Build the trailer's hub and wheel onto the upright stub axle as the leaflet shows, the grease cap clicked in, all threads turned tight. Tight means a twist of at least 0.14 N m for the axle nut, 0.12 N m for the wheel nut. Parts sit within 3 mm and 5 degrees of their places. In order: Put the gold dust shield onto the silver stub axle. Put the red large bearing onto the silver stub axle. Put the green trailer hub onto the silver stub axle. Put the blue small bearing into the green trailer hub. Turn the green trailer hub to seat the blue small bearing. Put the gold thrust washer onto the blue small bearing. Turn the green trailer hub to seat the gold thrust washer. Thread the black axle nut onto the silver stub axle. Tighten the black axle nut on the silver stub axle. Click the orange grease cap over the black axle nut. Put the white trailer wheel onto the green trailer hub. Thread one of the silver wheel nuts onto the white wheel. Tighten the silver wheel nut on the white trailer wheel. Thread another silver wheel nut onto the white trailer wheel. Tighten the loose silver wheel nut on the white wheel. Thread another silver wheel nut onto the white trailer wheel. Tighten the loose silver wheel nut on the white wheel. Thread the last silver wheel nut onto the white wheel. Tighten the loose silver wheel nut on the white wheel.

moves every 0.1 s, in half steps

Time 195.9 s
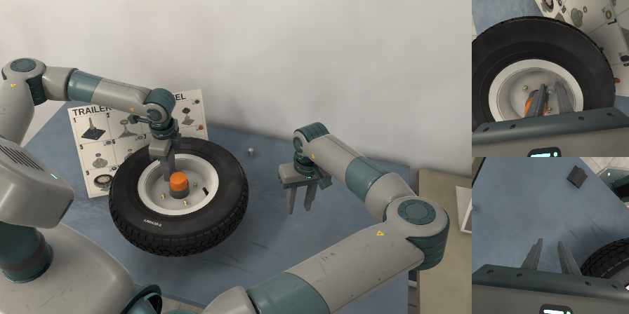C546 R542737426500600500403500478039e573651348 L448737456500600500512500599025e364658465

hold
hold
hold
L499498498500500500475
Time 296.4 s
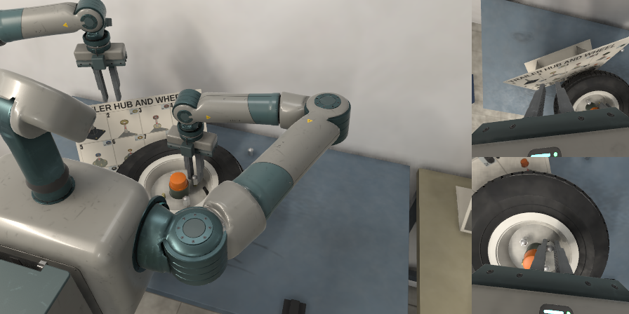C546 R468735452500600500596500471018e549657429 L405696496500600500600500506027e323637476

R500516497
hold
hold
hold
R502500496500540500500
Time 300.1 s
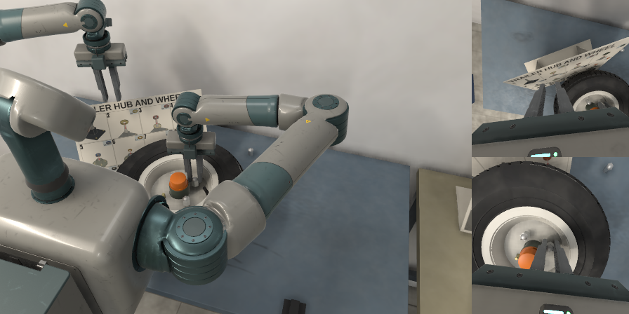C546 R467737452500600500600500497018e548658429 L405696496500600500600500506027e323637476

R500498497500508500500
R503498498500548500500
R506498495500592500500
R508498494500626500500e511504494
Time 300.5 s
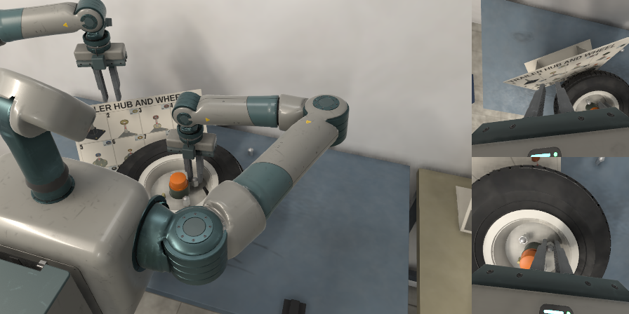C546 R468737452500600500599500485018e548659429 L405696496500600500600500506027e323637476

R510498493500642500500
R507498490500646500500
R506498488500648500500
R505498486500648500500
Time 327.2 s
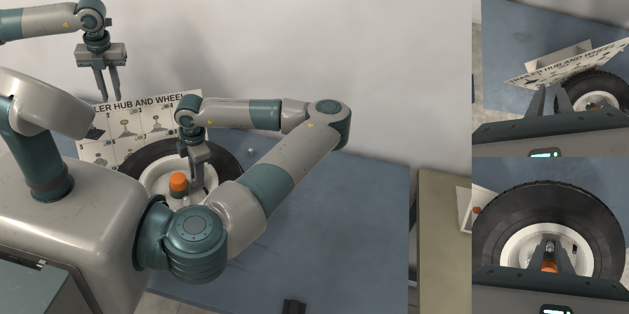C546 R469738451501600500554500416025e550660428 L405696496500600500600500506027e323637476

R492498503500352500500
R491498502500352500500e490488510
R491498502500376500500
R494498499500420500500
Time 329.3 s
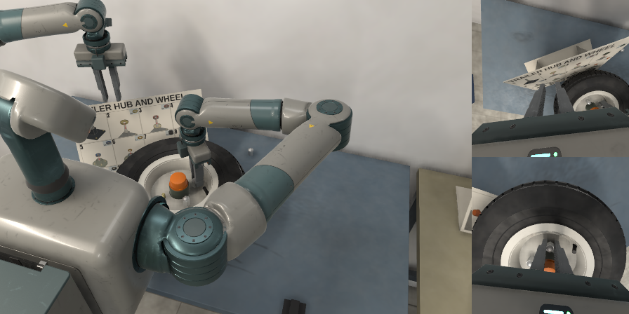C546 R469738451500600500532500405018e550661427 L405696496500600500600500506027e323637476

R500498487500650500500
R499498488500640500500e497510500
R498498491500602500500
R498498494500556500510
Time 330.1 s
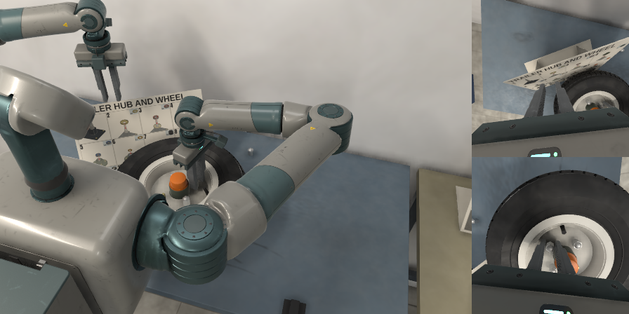C546 R469738449500600500447500415025e551663427 L405696496500600500600500506027e323637476

R501498502500454500500
R504498505500408500500
R503500508500374500500
R500500507500358500500e494490505
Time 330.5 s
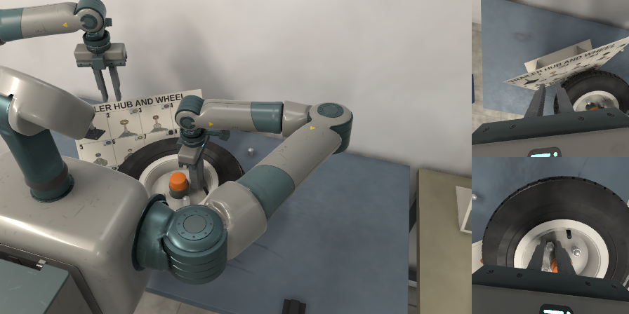C546 R470738450500600500484500401025e551662427 L405696496500600500600500506027e323637476

R499500508500354500500
R496498508500352500500
R495498506500350500500e493484508
R494498505500350500500
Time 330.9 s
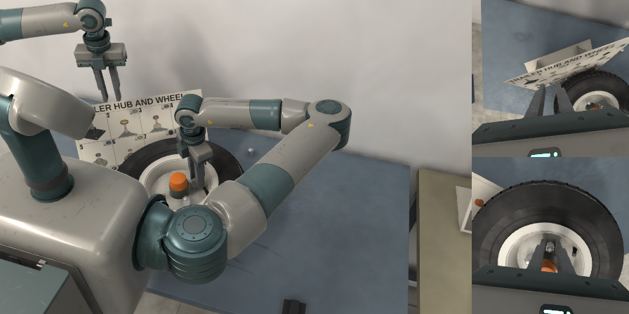C546 R469738451500600500562500422025e550660428 L405696496500600500600500506027e323637476

R492498503500350500500
R491498502500360500500
R493498500501398502500
R494498499501444502475
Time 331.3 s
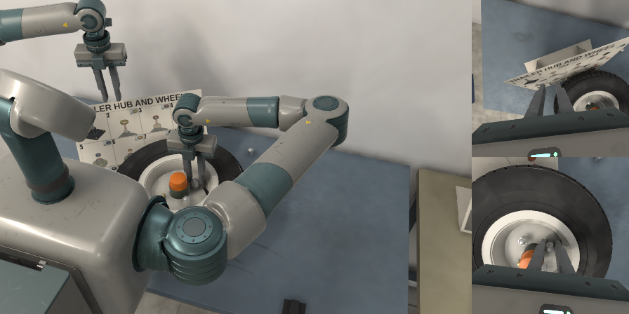C546 R468738452500600500598500481025e548659429 L405696496500600500600500506027e323637476

R499498498500478500500
hold
hold
R500498497500508500500
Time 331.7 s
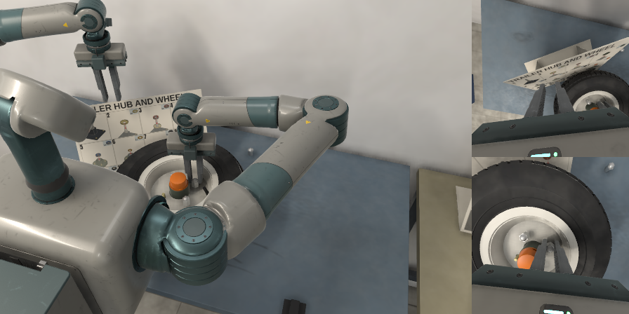C546 R467738452500600500600500498018e548659429 L405696496500600500600500506027e323637476

R503498498500548500500
R506498495500592500500e506500495
R508498494500626500500
R508498491500642500500
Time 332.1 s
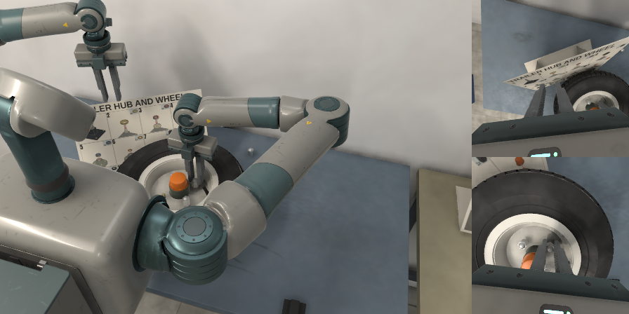C546 R468738452500600500591500459018e549659429 L405696496500600500600500506027e323637476

R507498490500646500500
R506498488500648500500
R503498488500648500500e506508495
R502498486500650500500
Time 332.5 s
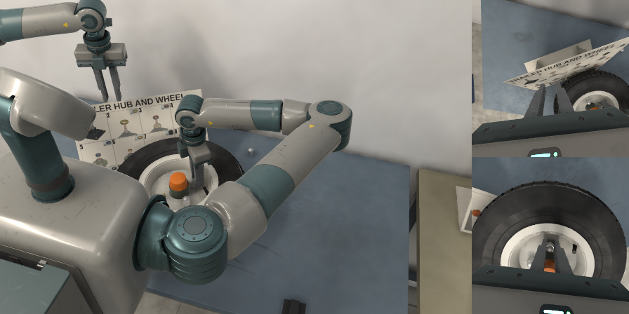C546 R469738451500600500542500409018e550661427 L405696496500600500600500506027e323637476

R500498487500650500500
R498498487500642500500
R497498492500602500500
R498498494500556500500
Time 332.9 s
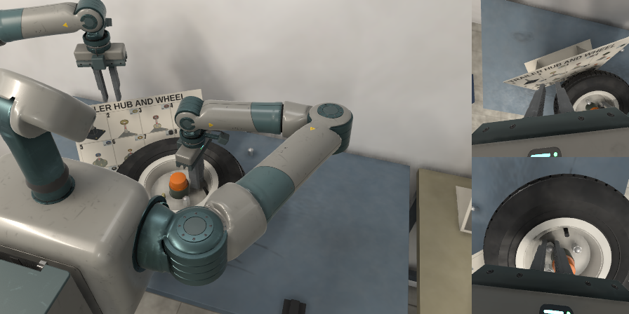C546 R469738449500600500456500410018e550663427 L405696496500600500600500506027e323637476

hold
R499498498500506500500
hold
hold
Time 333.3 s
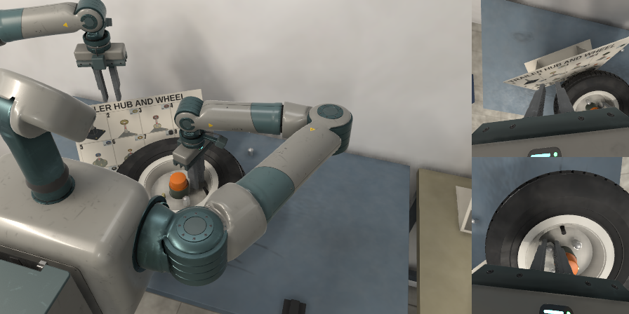C546 R469738449500600500448500415018e550663427 L405696496500600500600500506027e323637476

hold
R499498498500500500510
R499498498500500500507
hold
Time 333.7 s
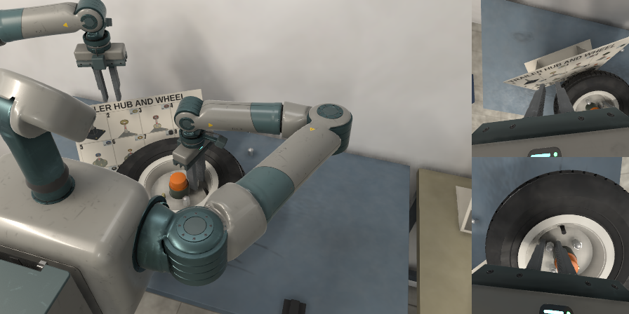C546 R469738449500600500448500415027e550663427 L405696496500600500600500506027e323637476

hold
R502498499500476500500
R504498502500430500500
R504498505500388500500e500490500
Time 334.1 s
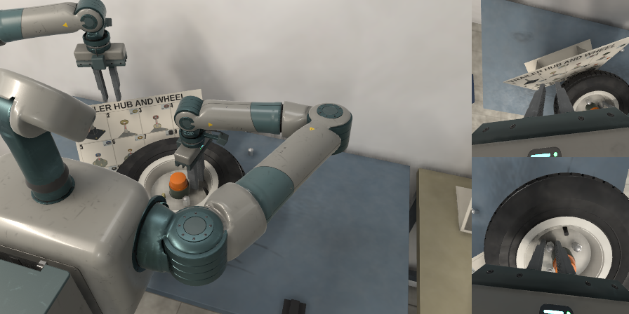C546 R469738449500600500458500409025e550663427 L405696496500600500600500506027e323637476

R503500508500364500500
R499500508500356500500
R496500508500352500500e496486505
R496498508500352500500e492484506
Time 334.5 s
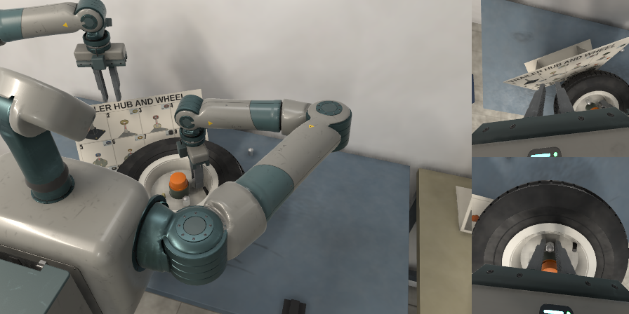C546 R469738451500600500535500406025e550661428 L405696496500600500600500506027e323637476

R495496506500350500500
R494496505500352500500
R491500502500352500500
R491500502500376500500
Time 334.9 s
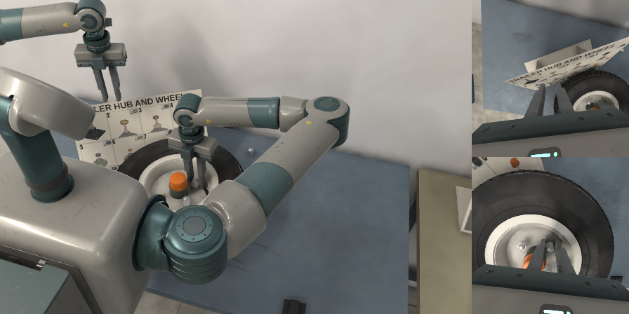C546 R468738452500600500596500473025e549659429 L405696496500600500600500506027e323637476

R494498499500420500500
R497498500500462500475
hold
hold
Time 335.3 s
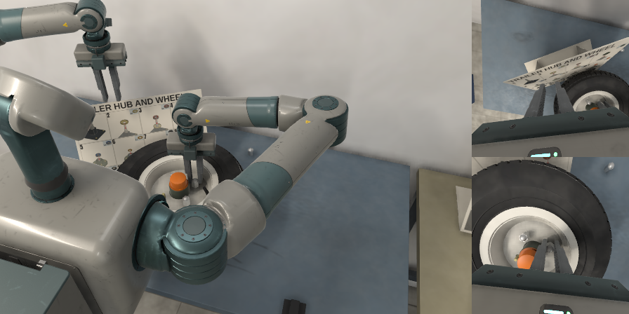C546 R467738452500600500600500498018e548659429 L405696496500600500600500506027e323637476

hold
R503498498500526500500e502500499
R505498496500570500500
R508498494500612500500
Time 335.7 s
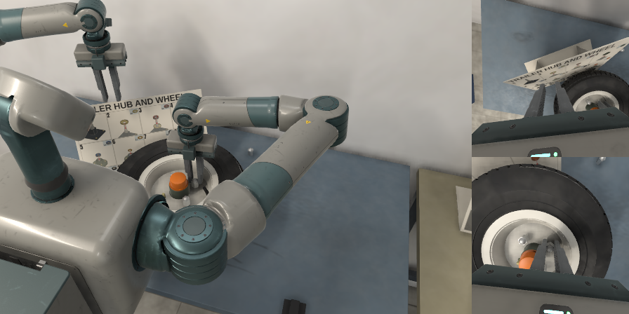C546 R468738452500600500597500477018e548659429 L405696496500600500600500506027e323637476

R510498493500636500500e511506492
R508498491500646500500e511508492
R507498490500648500500e510506493
R506498488500648500500
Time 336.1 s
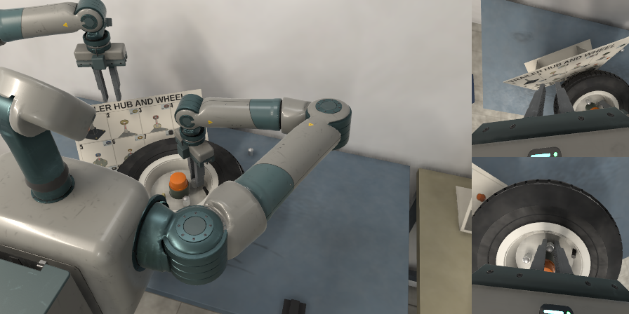C546 R469738451500600500559500419018e550660428 L405696496500600500600500506027e323637476

R503498488500648500500
R500498487500648500500
R498498487500648500500
R497498490500624500500
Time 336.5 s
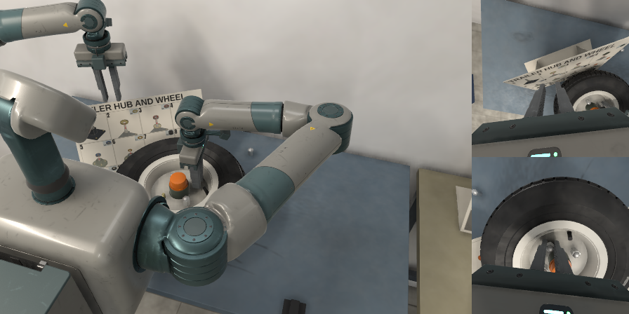C546 R469738449500600500470500404018e551662427 L405696496500600500600500506027e323637476

R497498492500580500500
R499498496500538500510
R499498498500512500507
hold
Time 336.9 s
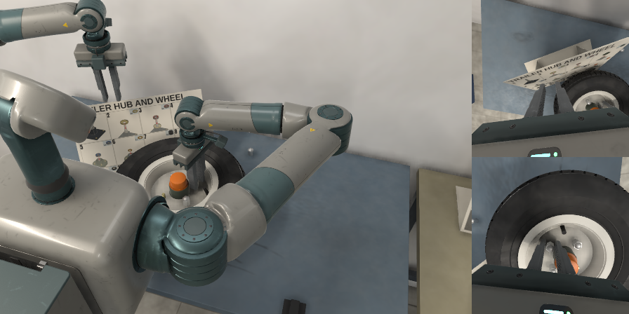C546 R469738449500600500448500415025e551664427 L405696496500600500600500506027e323637476

hold
R500498497500480500500e498490501
R500498500500442500500
R498498504500408500500
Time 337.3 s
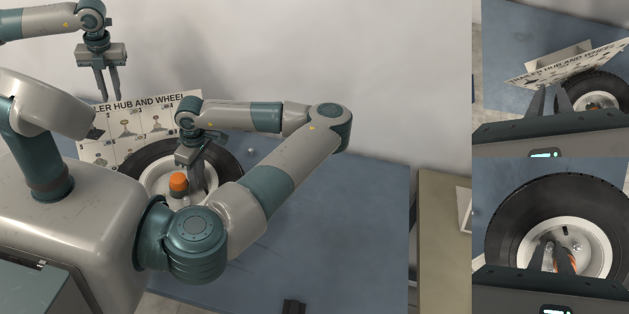C546 R469738449500600500463500407025e550662427 L405696496500600500600500506027e323637476

R496500505500386500500
R496500505500380500500
R495498504500376500500
R496498501500398500500e498490504
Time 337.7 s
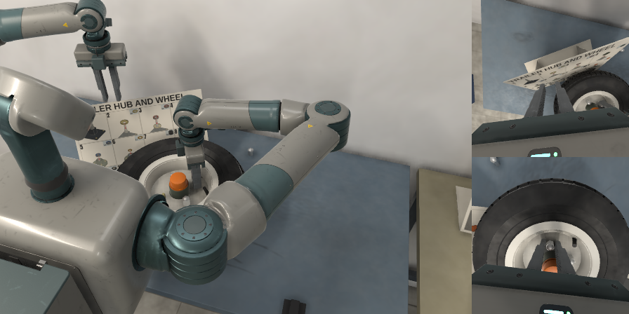C546 R468738450501600500529500404025e549662428 L405696496500600500600500506027e323637476

R496498498500434500500
R499498498500470500475
hold
hold
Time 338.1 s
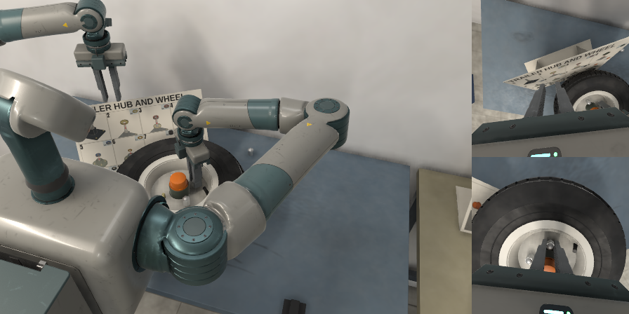C546 R468738450501600500547499412018e549660429 L405696496500600500600500506027e323637476

hold
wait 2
R500498497500534500500
R500498497500568500500
R502498496500596500500
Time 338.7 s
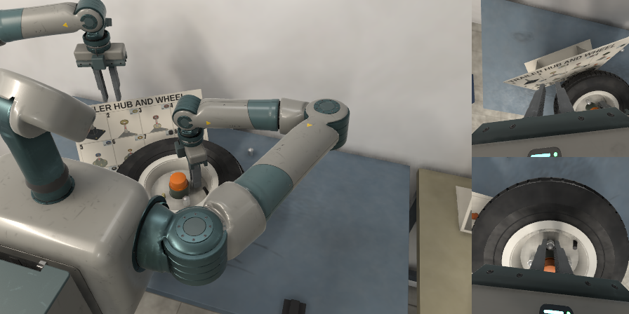C546 R468738450501600500528499404018e549661429 L405696496500600500600500506027e323637476

R502498496500600500500
R502498496500574500500
hold
R499498498502518499500
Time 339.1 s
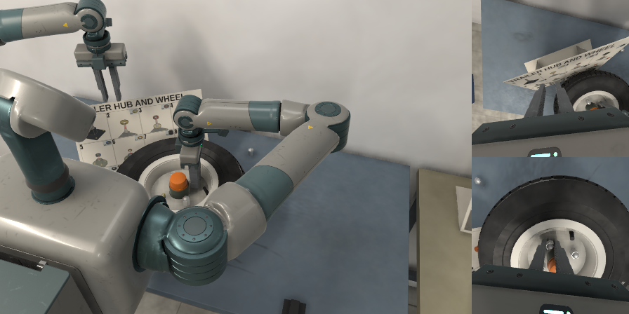C546 R468738450500600499492499400021e549662428 L405696496500600500600500506027e323637476

hold
hold
R499498498501502502500
hold
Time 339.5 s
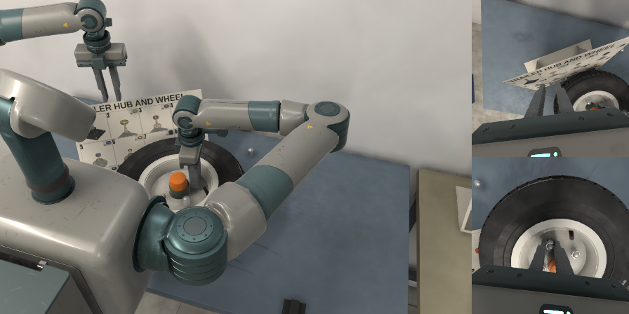C546 R468738450501600500489500401020e549662428 L405696496500600500600500506027e323637476

hold
hold
R499498498500500500510
R499498498500500500507
hold
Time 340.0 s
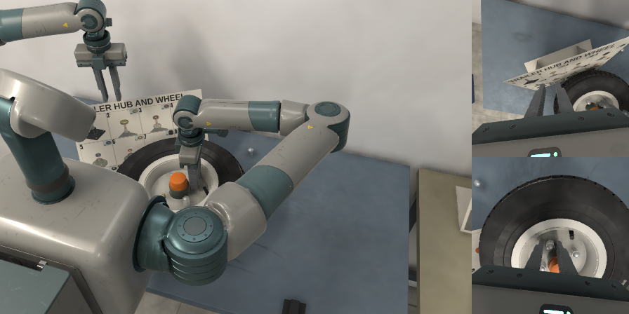C546 R468738450501600500489500401027e549662428 L405696496500600500600500506027e323637476

R500500497
R500488497
R500468497
R500440497e502458499 Le505502504
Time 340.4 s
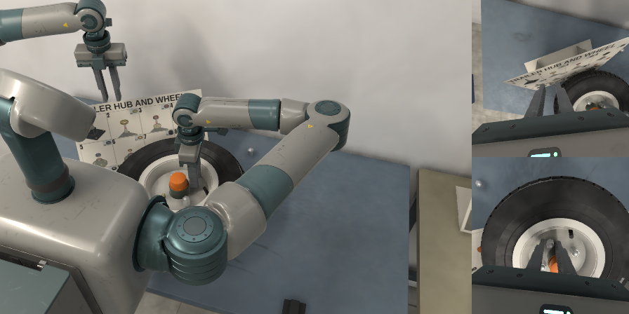C546 R468735450500600500489500401027e549662428 L405696496500600500600500506027e323637476

R502418499e505440496
R508412511500494500500
R524426532500484500500
R541444562500472500503
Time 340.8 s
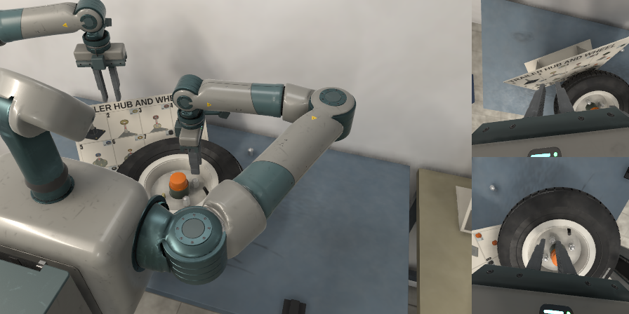C546 R469724452500600500492500400027e550652427 L405696496500600500600500506027e323637476

R560460587500462500500
R571476604500458500500
R577488613500454500500
R578502614502454499500
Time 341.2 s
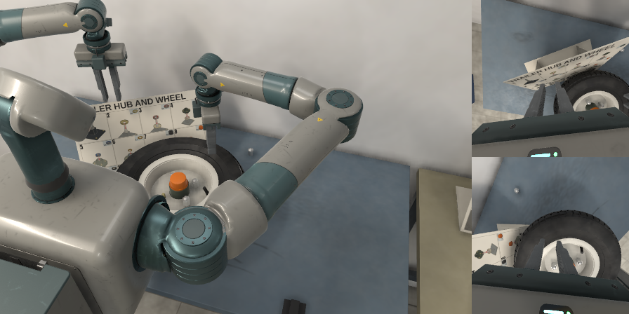C546 R481719470500600499517499401030e553651425 L405696496500600500600500506027e323637476

R578516614502454499500e495516506
R575530614502454499504e490518510
R574542612503454500500
R570554607503452500504
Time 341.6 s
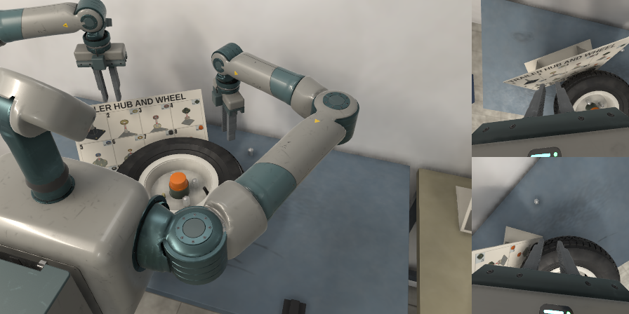C546 R493724488500600499542499409036e551654426 L405697496500600500600500506027e323637476

R569564603502452499500
R565576596503454498500
R560588590503454498500
R554600579504454499503
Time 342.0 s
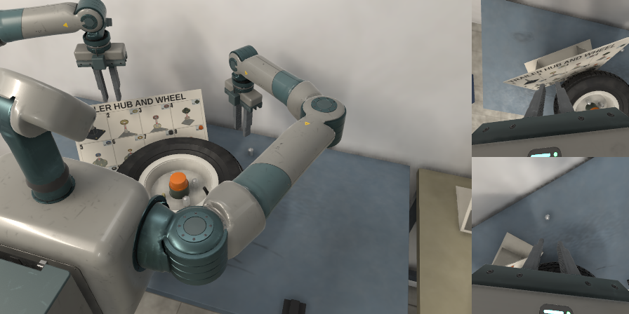C546 R503734503500600499562499421036e547661430 L405696496500600500600500506027e323637476

R547610570504454499500
R536610551503458498500
R522602533503466498500
R510588517503476498500
